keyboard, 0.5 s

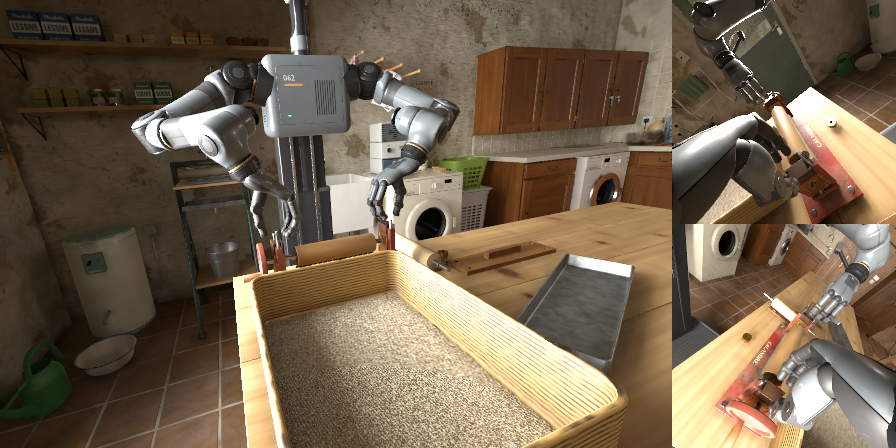R -149 191 649, -11 99 -3, 93 11 35, 31, tips 16 23 124, 26 70 124, 6 71 125, -15 71 121. L 118 190 745, -2 100 0, 94 2 35, 33, tips 17 -22 124, 26 -72 125, 6 -72 125, -15 -72 121. Base. Camera 1163, -2 28 96, 100 6 0

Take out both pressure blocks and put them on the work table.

L> a2 f3 e1
